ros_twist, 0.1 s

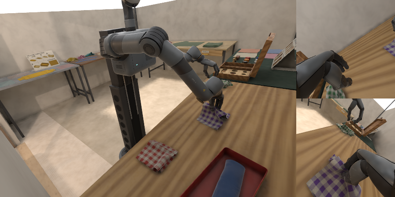R 555 73 876, 0 2 -100, 1 100 2, 0, tips 17 36 123, 24 52 125, 6 53 124, -13 48 121. L 447 362 963, 20 3 -98, -96 -19 -21, 28, tips 17 -24 124, 26 -69 125, 6 -69 124, -15 -69 121. Base. Camera 749 -716 1379, -58 66 -47, 78 61 -11

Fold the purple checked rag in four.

right_twist: {linear: {x: -0.009, y: -0.012, z: 0.114}, angular: {x: 0.00, y: 0.00, z: 0.00}}
right_gripper: {position: 0.000}
right_thumb: {thumb_x: 0.000, thumb_y: 0.000, thumb_z: 0.000}
right_index: {index_x: 0.000, index_y: 0.000, index_z: 0.000}
right_middle: {middle_x: 0.000, middle_y: 0.000, middle_z: 0.000}
right_ring: {ring_x: 0.000, ring_y: 0.000, ring_z: 0.000}
left_twist: {linear: {x: 0.000, y: 0.000, z: 0.000}, angular: {x: 0.00, y: 0.00, z: 0.00}}
left_gripper: {position: 0.028}
left_thumb: {thumb_x: 0.000, thumb_y: 0.000, thumb_z: 0.000}
left_index: {index_x: 0.000, index_y: 0.000, index_z: 0.000}
left_middle: {middle_x: 0.000, middle_y: 0.000, middle_z: 0.000}
left_ring: {ring_x: 0.000, ring_y: 0.000, ring_z: 0.000}
cmd_vel: {linear: {x: 0.000, y: 0.000}, angular: {z: 0.00}}
